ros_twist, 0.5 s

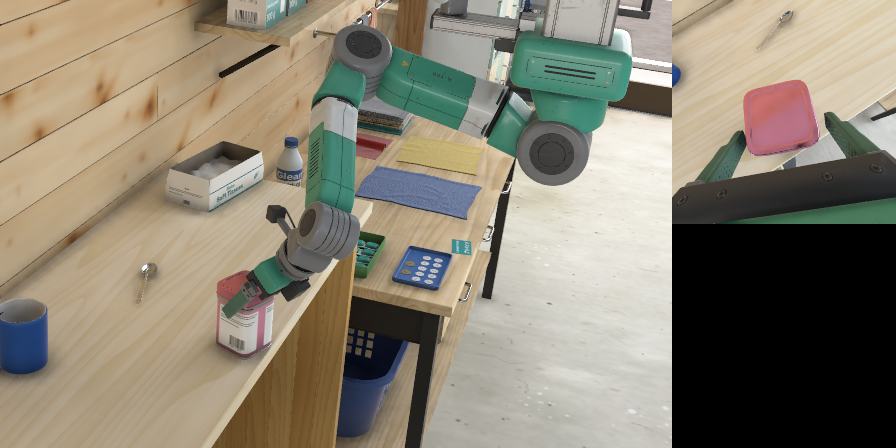R 432 255 98, 56 -26 -78, -42 -91 0, 101. Base. Camera 26 1631 919, 18 -89 -43, -97 -24 9

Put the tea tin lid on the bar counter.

twist: {linear: {x: 0.019, y: -0.009, z: 0.035}, angular: {x: 0.11, y: 0.22, z: 0.00}}
gripper: {position: 0.101}
cmd_vel: {linear: {x: 0.000, y: 0.000}, angular: {z: 0.000}}
